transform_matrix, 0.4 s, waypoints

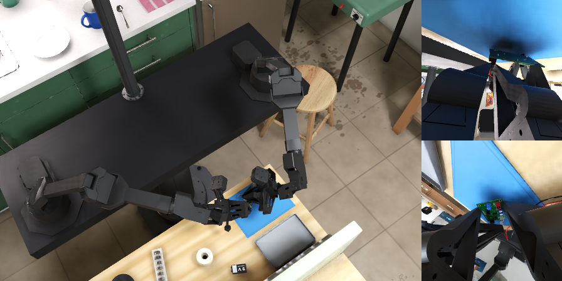R 465 70 25, 7 69 -72, -53 -59 -61, 34. L 430 96 35, -50 -61 -61, 71 -70 13, 5. Camera 821 -232 1362, -42 23 -88, 55 83 -4
right matrix: 0.842 -0.534 0.070 0.465 -0.429 -0.587 0.686 0.070 -0.326 -0.608 -0.724 0.025; gripper: 0.034
left matrix: 0.504 0.708 -0.496 0.430 0.372 -0.696 -0.615 0.096 -0.779 0.125 -0.614 0.035; gripper: 0.005

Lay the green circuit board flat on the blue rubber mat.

right matrix: 0.843 -0.534 0.070 0.465 -0.429 -0.587 0.686 0.070 -0.325 -0.608 -0.724 0.026; gripper: 0.029
left matrix: 0.506 0.708 -0.493 0.430 0.373 -0.695 -0.615 0.094 -0.778 0.128 -0.615 0.034; gripper: 0.000
